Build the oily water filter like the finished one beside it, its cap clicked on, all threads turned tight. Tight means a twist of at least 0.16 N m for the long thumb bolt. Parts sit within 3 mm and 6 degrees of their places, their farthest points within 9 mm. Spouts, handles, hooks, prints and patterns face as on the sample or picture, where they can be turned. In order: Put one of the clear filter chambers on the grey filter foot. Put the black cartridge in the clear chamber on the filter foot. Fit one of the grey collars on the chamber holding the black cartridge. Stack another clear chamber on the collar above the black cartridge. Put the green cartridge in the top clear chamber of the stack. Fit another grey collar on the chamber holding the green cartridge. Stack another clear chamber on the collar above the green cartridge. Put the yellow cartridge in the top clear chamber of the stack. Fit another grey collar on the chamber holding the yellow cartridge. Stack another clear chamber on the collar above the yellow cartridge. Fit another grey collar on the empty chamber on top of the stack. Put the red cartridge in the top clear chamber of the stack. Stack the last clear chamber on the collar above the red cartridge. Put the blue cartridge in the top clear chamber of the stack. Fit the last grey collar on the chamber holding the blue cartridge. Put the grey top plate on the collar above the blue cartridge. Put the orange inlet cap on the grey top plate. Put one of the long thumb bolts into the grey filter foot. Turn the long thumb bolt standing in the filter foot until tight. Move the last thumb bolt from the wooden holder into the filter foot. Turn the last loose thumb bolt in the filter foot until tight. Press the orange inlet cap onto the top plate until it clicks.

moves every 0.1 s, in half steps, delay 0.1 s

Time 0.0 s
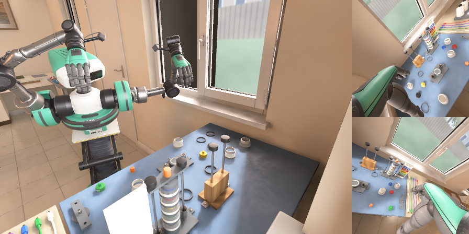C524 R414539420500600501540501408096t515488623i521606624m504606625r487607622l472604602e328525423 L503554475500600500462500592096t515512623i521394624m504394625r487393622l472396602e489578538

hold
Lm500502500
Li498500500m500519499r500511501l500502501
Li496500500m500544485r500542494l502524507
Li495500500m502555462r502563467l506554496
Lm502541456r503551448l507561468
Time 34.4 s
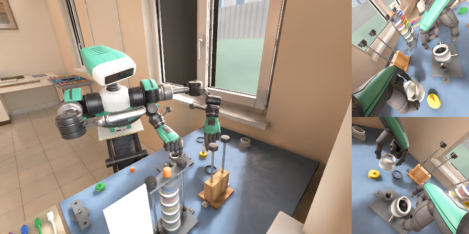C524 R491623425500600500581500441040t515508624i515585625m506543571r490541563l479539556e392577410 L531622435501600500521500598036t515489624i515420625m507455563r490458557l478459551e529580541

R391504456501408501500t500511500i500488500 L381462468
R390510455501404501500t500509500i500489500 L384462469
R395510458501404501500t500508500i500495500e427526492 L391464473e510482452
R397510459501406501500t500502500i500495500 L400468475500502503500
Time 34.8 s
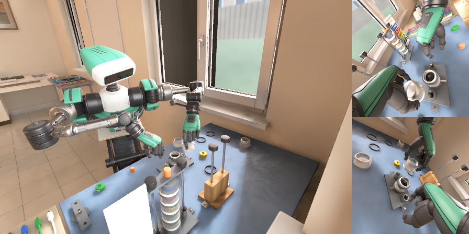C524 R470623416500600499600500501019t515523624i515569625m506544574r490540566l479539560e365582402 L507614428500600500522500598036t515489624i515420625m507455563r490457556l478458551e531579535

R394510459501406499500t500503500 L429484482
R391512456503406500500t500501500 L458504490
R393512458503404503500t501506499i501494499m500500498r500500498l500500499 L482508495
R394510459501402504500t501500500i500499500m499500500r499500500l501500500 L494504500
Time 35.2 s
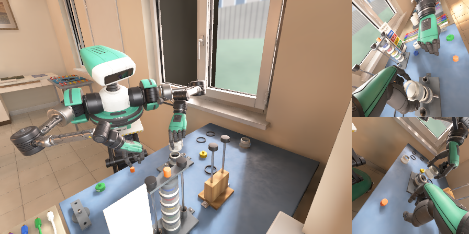C524 R448625407501600499578500563014t515526624i515566625m506544574r490540566l479539560e350589402 L494612425500600500522500597036t515489624i515420625m507455563r490457556l478458551e532576527

R393510458500402503500t500504499i500496499r500500499l500500499e497500500
R393510458501402501500t499500500i499503500m500500501r500500501l500500501e501494499
R394508459503406503500e501492499
R404510464501412504500t500499501e499478499
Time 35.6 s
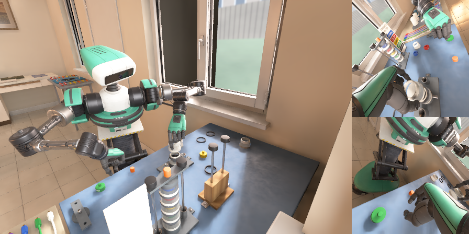C524 R427627398502600500520500598010t515529624i515564625m506544574r490540566l479539559e348590403 L494612425500600500522500597036t515489624i515420625m507455563r490457556l478458551e532576526

R430514472500438506500e497470497
R461520484500464503500e497474497
R482516495500484503500e499486499
R493506498
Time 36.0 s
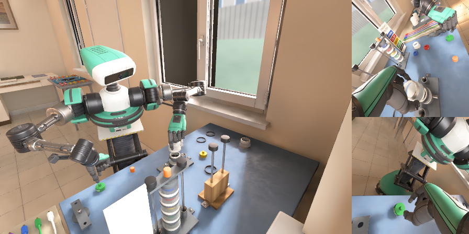C524 R414631394501600500482500598012t515528625i515566625m506544574r490540566l479539560e347586402 L494612425499600500522500597036t515489624i515420625m507455563r490457556l478458551e532576526

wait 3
R500500500
hold
hold
R499518501 L501514499
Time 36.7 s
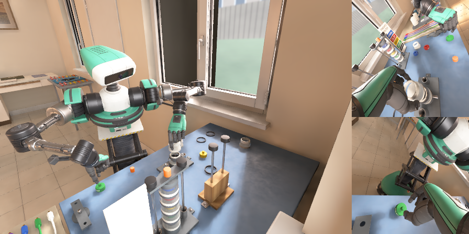C524 R414631393500600500481500598012t515528625i515566625m506544574r490540566l479539560e347585402 L494612425500600500522500597036t515489624i515420625m507455563r490457556l478458551e532576526

R500536503 L501530499
R500542503 L501540499
R500534500t500504500i500499501 L500536497
R500518500t500506500i500496501 L500528500
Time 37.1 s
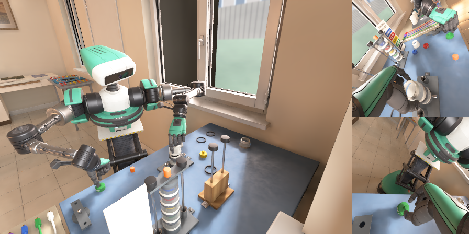C524 R414637394500600500481500598012t515528625i515566625m506544574r490540566l479539560e347588403 L494617425499600500523500597036t515489624i515420625m507455563r490457556l478458551e532577527

R500506500500498500500t500506500i500495500 L499518501
Rt500501500i501493500 L499510501
R499500501500498500500t500505498i501494498l500500499 L500504500
R500502500500498500500t501508497i502491497m500500497r500500497l501500498 Lt502490499
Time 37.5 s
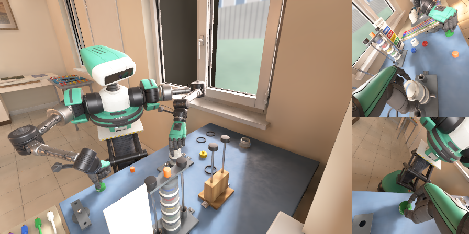C524 R414639394500600500480500598007t515532625i515563626m506544574r490540566l479539560e347588403 L494621425500600500522500597036t514489624i515420625m507455563r490457556l478458551e532578527

Rt501510497i502491496l501500497
R500500500t501510497i502490497m500500497r500500497
Rm500500497r500500497l501500497
Rm500500497r500500497
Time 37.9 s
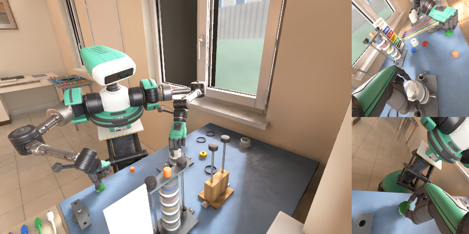C524 R414639394500600500479500598005t515533624i516562626m506544571r490540563l479539557e347589403 L494621424500600500522500597036t515489624i515420625m507455563r490457556l478458551e532578527

Ri501489497m500500497r500500497l501500498
R500498500m500500497r500500497l500500498 Lt501492500i501508500
R500488500 Lt500497500i500503500
R507474502500504500500m500500497r500501497l500501498 Lt500501500i500499500
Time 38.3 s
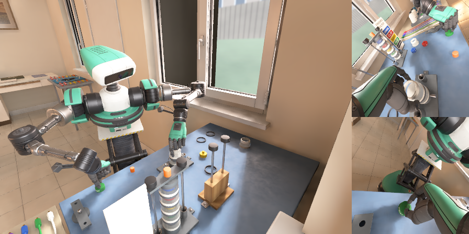C524 R414639394500600500480500598005t515533624i516562626m506544568r490540560l479539554e347589403 L494621424500600500523500597036t515489624i515420625m507455563r490457556l478458551e532578527

R538456514500526500500e510482496 Lt500501500i500499500
R571446530500550500500m500500497l500501498e516480496 Lt500502500i500498500
R596446539500568500500t500509498m500501498r499501499l500501499e521482497 Lt500502500i500498500
R609452544500578497500l500501499e520486498 L501494501t500502500i500498500
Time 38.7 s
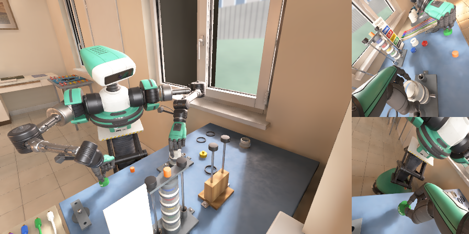C524 R421631396500600500497500600000t516536623i516558625m507544564r490541557l479540552e349586402 L494622424500600500522500597039t515491624i515418625m507455563r490457556l478458551e532578527

R613458545500582497500m500501499r500501499e520484498 L500472503t500506500i500492500m500501504r500501502l500501501
R613458545500584497500t501508498i501492498r500501499l500501499e520480498 L505448509i500493500m500500506r500502506l501502505
R614458547500584497500e526474498 L524448538t500504500m500500506r500501504l500501503
R614456547500584497500e530466500 L545466570m500500506r500503504l501501505
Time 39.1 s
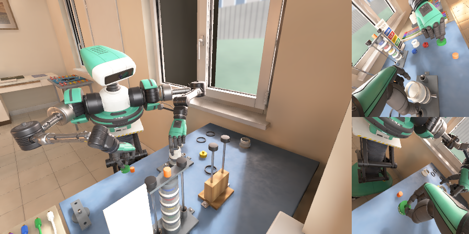C524 R443622405499600500551501586000t515536624i516558625m507545563r490542556l478541551e354582401 L495617425500600500522500597047t515496624i515411625m507456567r490458558l478459553e532577527

R614456550500584497500e540454502 L557496591500500500500m500501505r500502504l501501504
R616456548499584496500t501509497i501491497r500501500e552442506 L561522596
R614458547499582496500e566428515 L563538597501500499500m500500502l500500502
R613456545499582496500 L561538596r500500502l500500501e442530602
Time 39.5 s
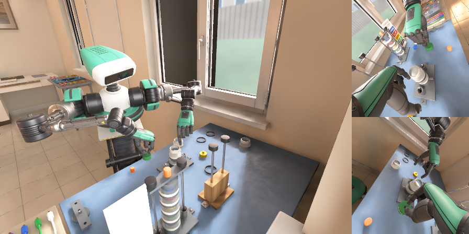C524 R464615414498600500587501549000t515536624i516558625m507545563r490542556l478542551e363573402 L504614439500600499522501597049t515497624i515410625m507456573r490461563l479461558e527581547

R609458544499580496500 L561538599e436530590
R600464541499574496500 L561538599r500499501e432530582
R574480530497554497500 L563536597501500499500e431520572
R543500517499532499500 L561536596e434520558
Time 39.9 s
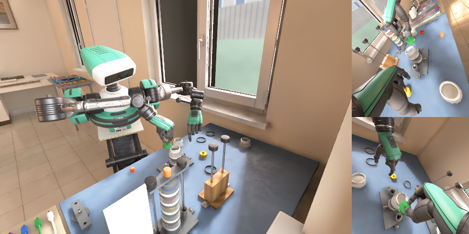C524 R488606424499600501599501489000t515536624i516558625m507545563r490543556l478542551e381557409 L518623462499600500523501597049t515497624i515410625m507456574r490460566l479461559e513587567

R518508505 L557536591
Rt501506498i501494498 L551534581
R500498500499500499500t501503499i501497499m500499502r500500501l501500501 L537530555
Rm500499503r500499502l501499502 L520528530
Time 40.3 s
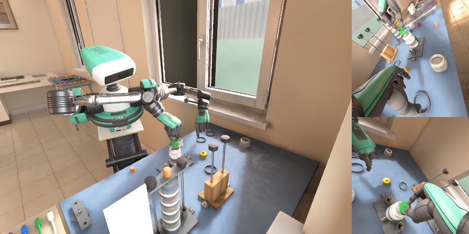C524 R494606426500600500597500475000t515536624i516558625m507545563r490543556l478542551e387554413 L530630480500600499523501597049t515497624i515410625m507456574r490460566l479461559e500590578

Rm500499504r500499503l501499503 L507518510
Ri500496499
hold
hold
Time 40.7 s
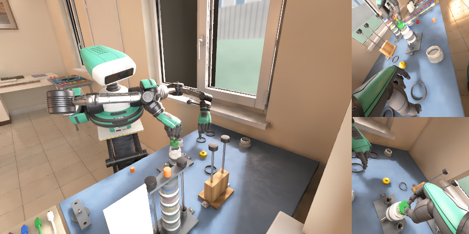C524 R494606426500600500597500475000t516536624i516559625m507544566r490542559l479541553e387554413 L533635484499600500523500597049t515497624i515410625m507456574r490460566l479461559e498590579

R500498500
hold
hold
hold
R499512496506496497500 L499520501
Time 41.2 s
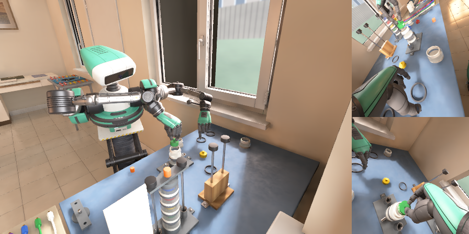C524 R494606426500600500597500475000t516536624i516559625m507544567r490542559l479541554e387554413 L533634484500600500523500597049t515497624i515410625m507456574r490460566l479461559e499590579

R498524491513492496500 L499540501
R498530491513492496500 L500548500e499510499
R500528494 L500538500t500496500i500503500
R500526500 L500520500500498500500t500490500i500509500
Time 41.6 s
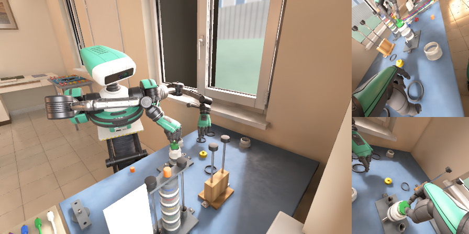C524 R494610425502600506598499479000t516536624i516559625m507544567r490542559l479541554e385559410 L532641484500600500523500597049t515497624i515410625m507456574r490460566l479461559e498591579

R500524503 L500506503t500497500i500503500
R500522503 L500504503501498499500t500493500i500507500m500500499r500500499l500500499
R500520500 L500504500501498499500t501489500i501511500m500500497r500500497l500500497
R501512499 L500504500i501512500l501500497
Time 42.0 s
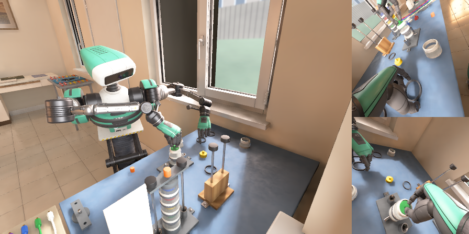C524 R494615425502600507598499479000t516536624i516559625m507544567r490542559l479541554e385561410 L532643484500600500522500598041t515492624i515414625m507456574r490460566l479461559e498591579

L500504503500498500500t501490500i501511500m500500497r500500497
Lt500491499i500511499m500500497r500500497l501499498
Lm500500497l501499498
Lm500500497r500500497l500500498
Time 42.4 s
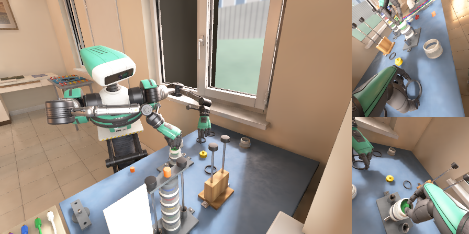C524 R494617425502600507598499479000t516536624i516559625m507544567r490542559l479541554e386562409 L532643484500600499521500598035t515487624i515417625m507456570r490460562l479460556e498591579

Lm500500497r500500497l500500498
R500500500t500503499i501497499m500500501r500500501l500500501 L501502501
Rt500501500i500499500r500500501l500500501 L501492501m500500497r500499498l500499498
Rt500499500i500501500m500500499r500500499l500500499 L497478497
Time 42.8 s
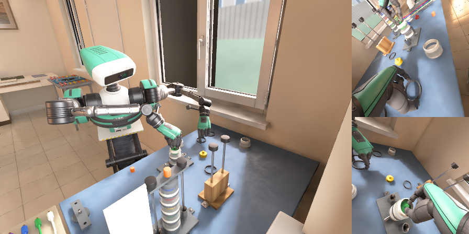C524 R494617425502600507598499479001t516536624i516559625m507544567r490542560l479541554e386562409 L532643484500600500521500598035t515487624i515418625m507456566r490460558l479460553e498591579

Rt500499500m500500499r500500499l500500499 L480456470
Rt500498500i499502500 L460442439t501490500m500499498r499499499l500499499
Rm500500501l500500501 L447440416500502500500e554490464
Rt500498500i500502500m500500502r500500502l501499502 L440446406
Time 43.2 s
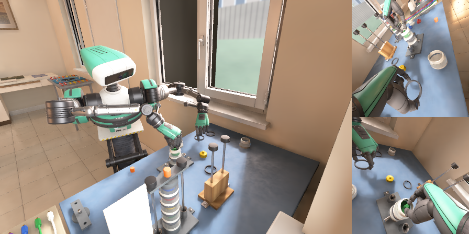C524 R494617425502600507598499479003t515534624i516560626m507544567r490542559l478541553e386562409 L527634476500600500521500598035t515487624i514418625m507455563r490459557l478459551e501589577

Rt500498500l501499504 L439448401r500499499
R500496500t500497501i500502500m500500502l500499504 L437450403
R494472497500502500500t500492500i499508500m500500502r500500502l500499504 L437450403499502501500
R482448492500504500500t500487500i499513500l500500502 L437450403
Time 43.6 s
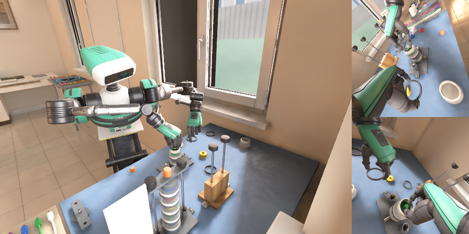C524 R494616425502600507598499479007t515531624i516562626m507544569r490542561l479539557e386562409 L515623456501600501521499598035t515487625i514418625m507455563r490458556l478458551e516585565

R451442480497514500500t500483500i500517500m499500502r500500502e449458495 L437450403
R421448464497522500500t500482500i500517500m499500502r500500502l500500501e424456489 L436450404499500501500
R401454455499526501500t500483500i500516500m500500504e404460491 L439450407499502501500
R394460453497528503500 L444458416t499490499r500499500
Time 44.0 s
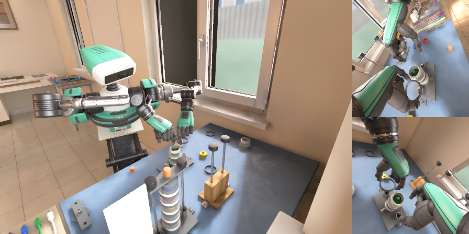C524 R483605420503600505595499469036t515512624i515582626m506544572r490542564l478539559e376555408 L502613436500600500522499598035t515487625i514418625m507455563r490458556l478458551e528579543

R397464454497528503500m500500502r500499501 L461480440
R397462454497528503500 L477496467
R397462456498528504500e409484511 L492506488
R397462456497528506500r500499501e413482518
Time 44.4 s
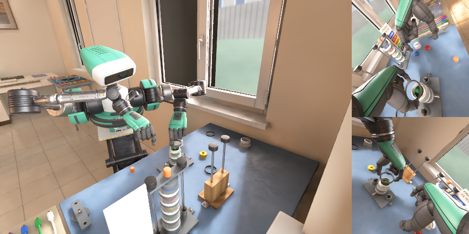C524 R462598410503600502587499450048t515503624i515590626m506544574r490541565l478539560e356550408 L495609425500600500523499597035t514487625i514418625m507455563r490457556l478458551e532576526

R403464457497528506500e420488520 L499500501
R412470458498526504500e430496519
R437488471500518503500 L500500500
R465504483500510503500
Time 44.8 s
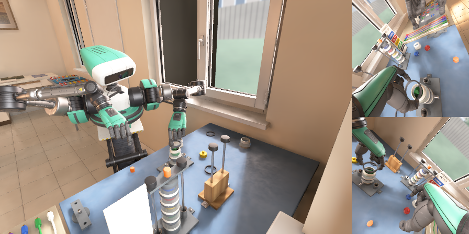C524 R443591401501600500576499435049t515503624i515590626m506544574r490540566l478539560e339548412 L494609425500600500523500597035t514487625i514418625m507455563r490457556l478458551e532576526

R487510495
hold
R500500500
hold
hold
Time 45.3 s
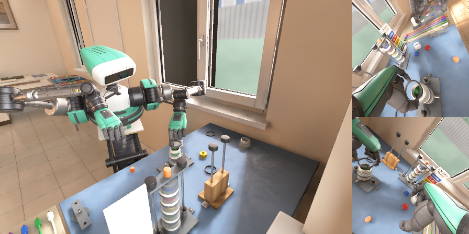C524 R440592400500600500574500433049t515503624i515590626m506544574r490540566l478539560e335549412 L495610425500600500523500597035t514487625i514418625m507455563r490457556l478458551e532576526

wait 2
L496514501
L494530503
L494534503
L497526503
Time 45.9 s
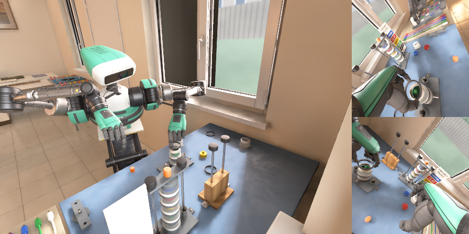C524 R440592400500600500574500433049t515503624i515590626m506544574r490540566l478539560e335549412 L494613425500600500523500597035t514487625i514418625m507455563r490457556l478458551e532576526

L499522501t502491499i502510500
L499518501
L499512501
hold
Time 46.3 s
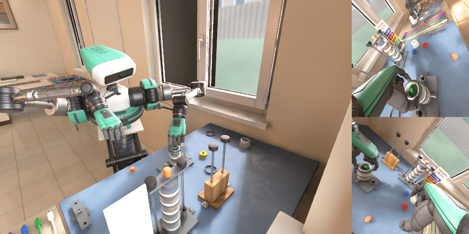C524 R440592400500600500574500433049t515503624i515590626m506544574r490540566l478539560e335549412 L494618425500600500523500597035t515487625i516418625m507455563r490457556l478458551e532577527

L500500500
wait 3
Lt500495500i500505500
R503500503 Lt499500500i500500501
R516504520500496500500 Lt500501500i500499500
R534512542500492500500 Lt500502500i500499500
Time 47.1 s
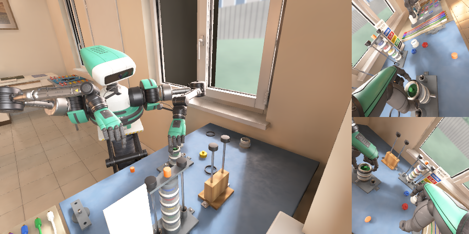C524 R440592400500600500574500433049t515503624i515590626m506544574r490540566l478539560e336549412 L494618425500600500523500597036t515488625i516417626m507455563r490457556l478458551e532578527

R554526567500490500500 Lt500502500i500498500
R567538585500488500500e572482493 L501496501t500503500i500497500
R573546593500486500500e584482496 L501472501t500507500i500494500m500501504r500502503l500502502
R574546595499484499500e591488498 L510450505500506500500t500497500i499500499m500501512r500503510l501503509e500486503
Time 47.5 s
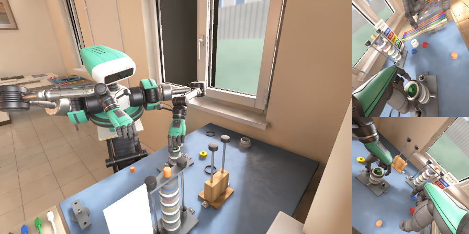C524 R450597412500600500579500438049t515503624i515590626m506544574r490540566l478539560e346547411 L494618425500600500523500597040t515490625i516415626m507455563r490457556l478458551e532578527

R574546592499484499500e595492502 L536456518500532500500t500490500i499508500l501502508
R574544592501486499500 L568478535500558500500i499510500
R574546592501486499500 L587516547500574500500t500490500i500511500
R576544594500486500500 L592542549500580500500t500491500i500512500
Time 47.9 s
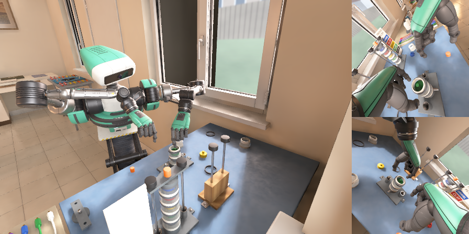C524 R465607431500600500585500447049t515503624i515590626m506544574r490540566l478539560e366545411 L500611429500600500543499590031t515484625i515419626m507456574r490460566l479461559e532577531

R574546592500486500500e602508528 L590556550500582500500t500491500i500512500
R573546591500486497500e599520531 L589556549500582500500t500497500i500507500
R571546592500484497500e601558524 L583552546499578499500t500496500i500504500
R571546592500484500500e598596518 L573548541499570499500t501497499i501505499
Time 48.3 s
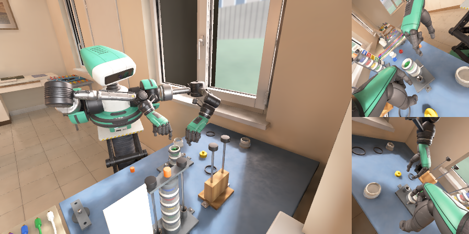C524 R481617451499600500590500456049t515503624i515590626m506544574r490540566l478539560e388548416 L519620439499600500585500553016t515475625i515432626m507456574r490460566l479461559e532579531

R570546588500486500500e593610523 L550542527501548499500t501492498i501509498m500500497r500500498l500500498e504502472
R565542579500488497500e578606531 L525534515503524497500t500499500i500500499m499500500r500499500l500501500
R545534557500492497500e550584527 L507516505500510497500r500500501l500500501
R523530531e525564515 Li499495501r500500501l500500501
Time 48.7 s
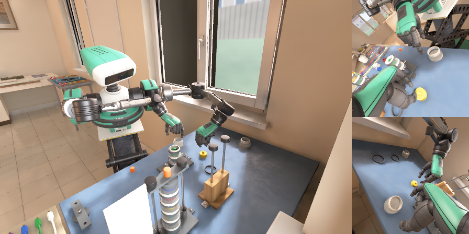C524 R495626469499600500594501465049t515503624i515590626m506544574r490540566l478539560e407568422 L530629445499600500598501520007t515470624i516439624m506456573r490460565l479461558e532579526

R508518509499498499500e510534505
hold
hold
R499498499
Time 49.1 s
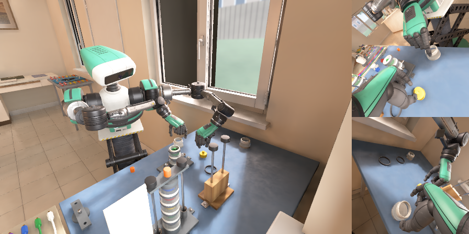C524 R498630473500600500595500467049t515503624i515590626m506544574r490540566l478539560e410576424 L530630445500600500598500519012t515472625i515434625m506456574r490460566l479461560e532580526

hold
hold
L500500500
hold
hold
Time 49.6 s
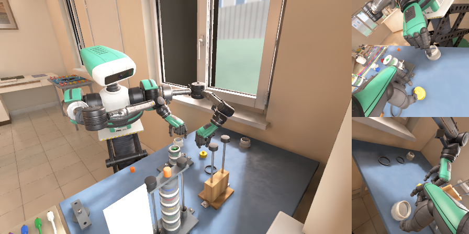C524 R498630473500600500595500467049t515503624i515590626m506544574r490540566l478539560e410576424 L530630445500600500598500519012t515472625i515434625m506456574r490460566l479461560e532580526

R497514500e499522499
R497528500e497544497
R497536500e497554497
R499536499e497554500
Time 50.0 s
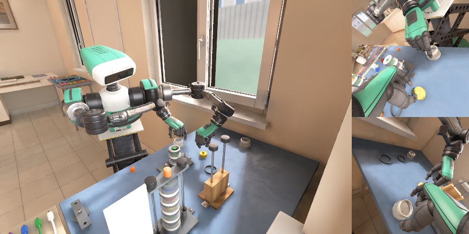C524 R498634473500600500595500467049t515503624i515590626m506544574r490540566l478539560e410580423 L530630445500600500598500519012t515472625i515434625m506456574r490460566l479461560e532579526

R499530499e496544501
R500522500t500503500i500498500e497532503
R499512501t500509500i500493500
R499504501500498500500t500511500i500489500
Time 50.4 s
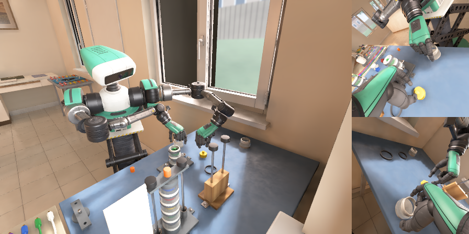C524 R498639473500600500595500467048t515504624i515590626m506544574r490540566l478539560e409589424 L530630445500600500598500519012t515472625i515434625m506456574r490460566l479461560e532579526

Rt500502500i500499500
Rt500507500i501494500m500500498r500500498l501500498
R500498500500498500500t500510499i501491499m500500497r500500497
Rm500500497l501501497
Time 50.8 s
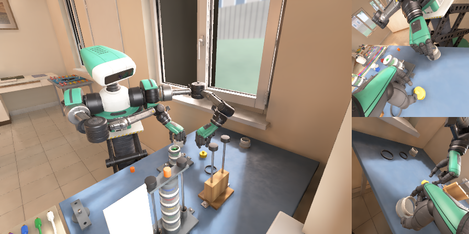C524 R498640473500600500595500468037t515511624i515583626m506544574r490540566l479539559e409590423 L530630445500600500598500519012t515472625i515434625m506456574r490460566l479461560e532579526

R500500500t501510499i501490499m500500497r500500497l501500497
Rt501511499i500490499m500500497r500500497
Rm500500497l500500498
Rm500500497r500500497l500500498
